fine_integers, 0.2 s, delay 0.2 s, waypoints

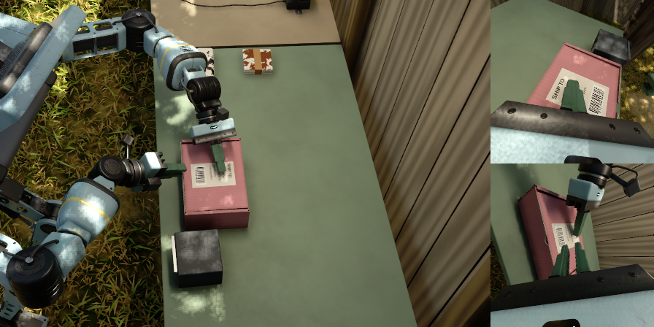R 567 57 151, 67 57 -47, 46 17 87, 12. L 661 124 105, 41 -71 -58, -87 -50 -1, 0. Base. Camera 847 -866 1541, -7 58 -81, 98 21 6
56666,5678,15127,12016,21046,13759,1233,66115,12370,10512,21157,-12236,11023,0,0,0,0

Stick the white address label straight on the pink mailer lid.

56721,4093,17530,12022,21070,13723,1233,64055,11705,9707,21151,-12231,11019,26,25,-24,2
